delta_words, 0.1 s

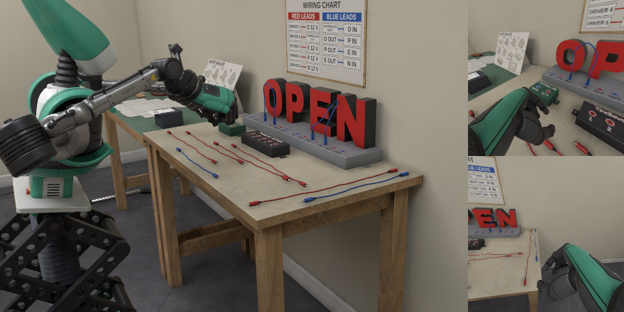R -46 295 1188, 4 85 53, 100 -6 2, 11, tips 15 28 124, 15 66 125, 6 44 74, -10 40 66, -22 39 59. L -101 474 1942, 57 82 -3, -16 8 -98, 12, tips 15 -28 124, 15 -66 125, 7 -44 74, -10 -40 66, -21 -39 60. Base. Camera 578, -2 31 95, 100 6 0

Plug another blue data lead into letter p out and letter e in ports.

R right 3 up 7 away 46 tipnear 8 ccw 3 tipright 3 open 1t500500500i500500500m500500500r500500499l500500500 L left 16 up 1 near 8 tipaway 4 cw 3 tipleft 7 close 1t500500500i499500500m500500500r500500500l500500500 B500500500
